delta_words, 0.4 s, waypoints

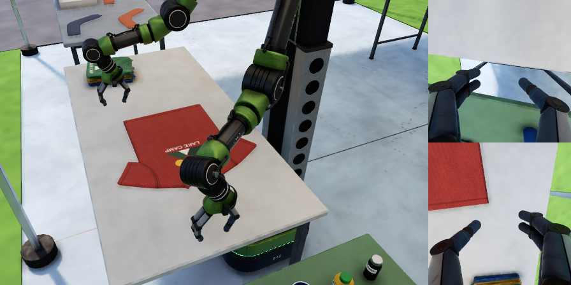R -428 801 1299, -11 99 -5, -91 -13 -39, 65, tips 0 -42 146, 12 40 147, -12 40 147. L -6 805 622, -16 99 -7, 91 17 38, 66, tips 0 42 146, 12 -41 147, -12 -41 147. Base. Camera 912, 0 62 78, 100 0 0

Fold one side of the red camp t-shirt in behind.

R right 25 down 20 away 2 tipnear 1 tipleft 2 close 20t500517497i500487498m500487498 L left 49 down 19 away 75 tipnear 2 tipleft 3 close 12t500493500i500506500m500506500 B500500500
